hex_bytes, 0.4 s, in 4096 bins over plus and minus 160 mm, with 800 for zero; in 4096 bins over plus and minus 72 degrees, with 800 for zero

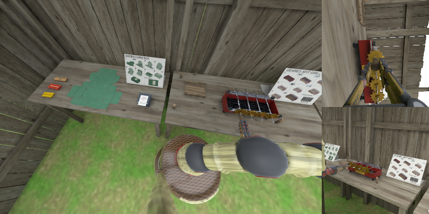R 630 799 278, 19 1 98, 1 -100 0, 24. Base. Camera 919, 0 88 47, 100 0 0

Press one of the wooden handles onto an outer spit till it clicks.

7FC802836800800800FFF800800800
